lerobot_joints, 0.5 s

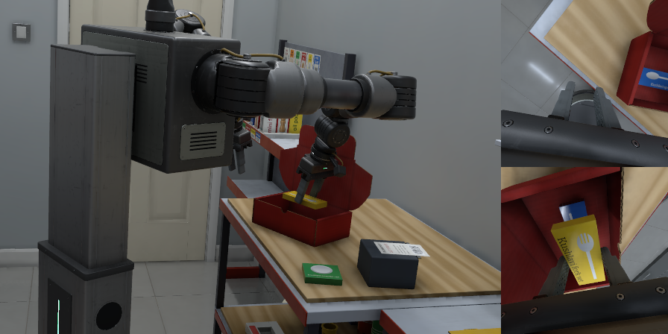R joints 88 19 -101 94 -62 3 73, 524 -60 116, -1 30 -96, -100 -3 0, 49. L joints 104 24 -118 124 -67 -16 8, 479 182 148, 26 1 -97, 2 -100 0, 30. Torso joints 808. Base. Camera -795 -1184 599, 68 70 -23, 73 -68 8
{"right_j1.pos": 88.4, "right_j2.pos": 19.2, "right_j3.pos": -101.1, "right_j4.pos": 94.4, "right_j5.pos": -62.1, "right_j6.pos": 2.7, "right_j7.pos": 73.3, "right_grip.pos": 44, "left_j1.pos": 104.3, "left_j2.pos": 23.7, "left_j3.pos": -118.2, "left_j4.pos": 123.7, "left_j5.pos": -66.5, "left_j6.pos": -16.1, "left_j7.pos": 7.9, "left_grip.pos": 27, "t1.pos": 808.5, "forward.pos": 0.0, "left.pos": 0.0, "turn_left.pos": 0.0}

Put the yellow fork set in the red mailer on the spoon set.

{"right_j1.pos": 81.4, "right_j2.pos": 15.1, "right_j3.pos": -103.5, "right_j4.pos": 86.1, "right_j5.pos": -57.7, "right_j6.pos": -0.9, "right_j7.pos": 68.1, "right_grip.pos": 39, "left_j1.pos": 104.2, "left_j2.pos": 23.9, "left_j3.pos": -118.3, "left_j4.pos": 123.7, "left_j5.pos": -66.4, "left_j6.pos": -16.1, "left_j7.pos": 7.7, "left_grip.pos": 27, "t1.pos": 808.7, "forward.pos": 0.0, "left.pos": 0.0, "turn_left.pos": 0.0}
